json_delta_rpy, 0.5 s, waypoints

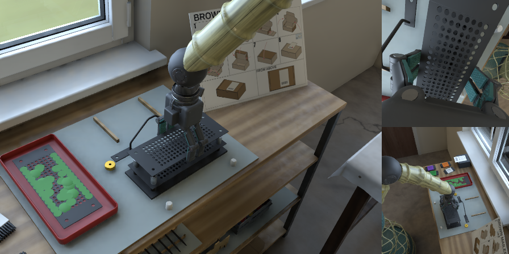R 675 -231 79, 0 0 -100, -98 22 0, 99. Base. Camera 283 406 798, 37 -65 -66, -82 -57 9

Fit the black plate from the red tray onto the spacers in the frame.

{"arm": {"position": {"x": -0.4, "y": 0.1, "z": -11.5}, "grip": 0.80}}
